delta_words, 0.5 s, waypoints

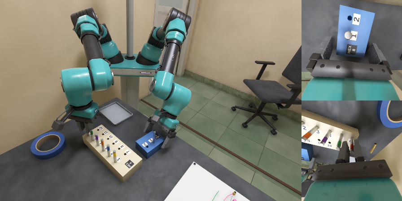R -208 450 433, 0 100 -1, -98 0 19, 16. L 60 506 449, -36 86 -34, -68 1 73, 94. Camera 542, 4 59 81, 100 -7 0

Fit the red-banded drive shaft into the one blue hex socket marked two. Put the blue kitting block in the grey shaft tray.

R left 1 down 10 tipaway 0 L down 3 near 1 tipaway 0
